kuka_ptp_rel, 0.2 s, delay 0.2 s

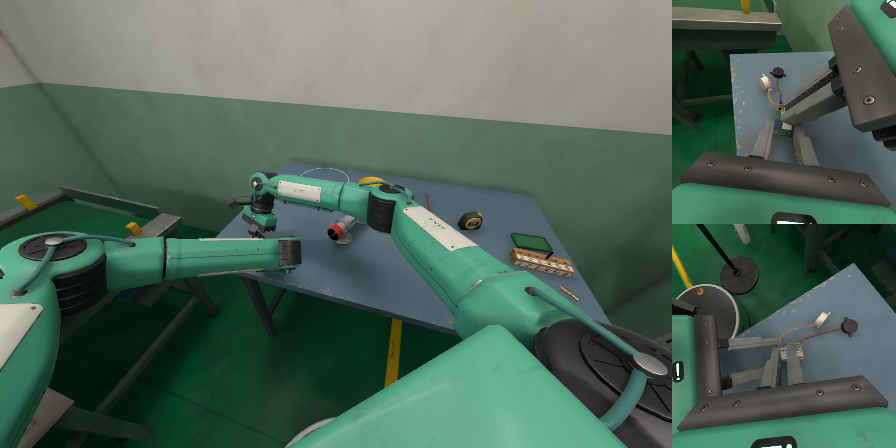R joints 78 14 -84 56 -74 80 103, 700 -5 42, -22 41 -88, 90 44 -2, 9. L joints 88 2 -117 85 -138 88 123, 678 -10 17, 71 35 -61, 44 -90 0, 29. Torso joints 580. Camera 133 -36 578, 68 -32 -66, -42 -91 0

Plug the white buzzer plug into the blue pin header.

R: GRIP(6.3)
L: GRIP(21.6)
